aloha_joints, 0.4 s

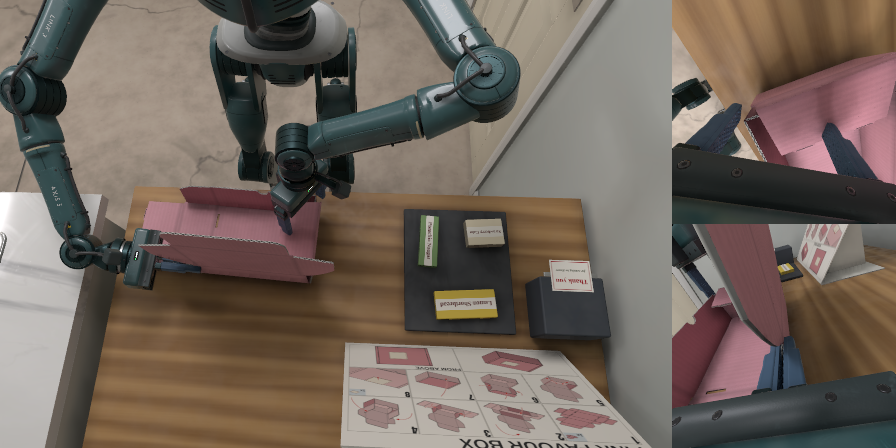R joints 56 38 -81 57 -21 63 -110, 533 -123 66, 4 97 -25, 100 -4 0, 2. L joints 90 30 -110 112 -106 71 -39, 414 86 80, 15 -1 -99, 81 -57 13, 95. Torso joints 471. Base. Camera 724 186 920, -32 -4 -95, -5 100 -3
[1.577, 0.526, -1.913, 1.955, -1.857, 1.231, -0.677, 0.87, 0.981, 0.660, -1.410, 1.002, -0.370, 1.105, -1.921, 0.02, 0.471, 0.000, 0.000, 0.000]

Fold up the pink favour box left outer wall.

[1.539, 0.483, -1.888, 1.950, -1.929, 1.250, -0.207, 0.90, 0.983, 0.659, -1.413, 0.999, -0.374, 1.105, -1.923, 0.00, 0.471, 0.000, 0.000, 0.000]
